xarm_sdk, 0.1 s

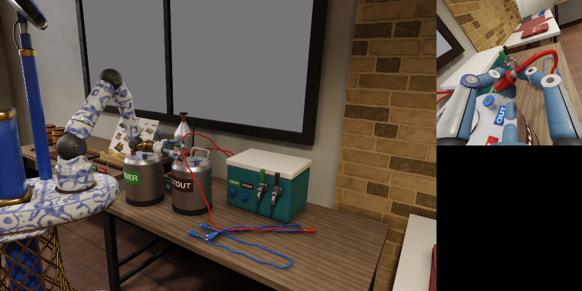R 529 -11 344, 75 -66 -8, -45 -41 -79, 22, tips 0 -16 149, 15 12 147, -16 13 148. Base. Camera 89 -1319 752, 41 87 -26, 91 -43 1
arm.set_servo_cartesian([528.8, -10.6, 343.6, -95.5, -37.1, -128.1])
arm.set_gripper_position(132)
arm.move_thumb(0.0, -16.3, 148.7)
arm.move_index(15.5, 12.4, 147.2)
arm.move_middle(-16.4, 13.2, 147.8)
base.move(0.0, 0.0, 0.0)

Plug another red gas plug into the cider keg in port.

arm.set_servo_cartesian([528.8, -11.2, 350.7, -95.4, -37.2, -128.3])
arm.set_gripper_position(124)
arm.move_thumb(0.0, 20.3, 124.2)
arm.move_index(18.9, -9.5, 142.4)
arm.move_middle(-10.1, -9.3, 140.2)
base.move(-0.3, 0.1, 0.0)
